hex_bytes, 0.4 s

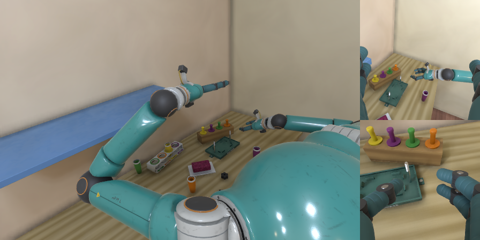R 315 600 1000, -45 49 75, 86 0 52, 43, tips 0 -30 145, 12 29 147, -12 30 147. L 63 210 662, 54 11 83, 84 -14 -53, 126, tips 0 75 145, 12 -74 147, -12 -74 147. Base. Camera 745, -5 45 89, 99 12 0

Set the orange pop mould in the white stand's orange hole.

800800800800800800A878008008008008008008008008008008008008008008000008008008008008008008008008007C96916A0
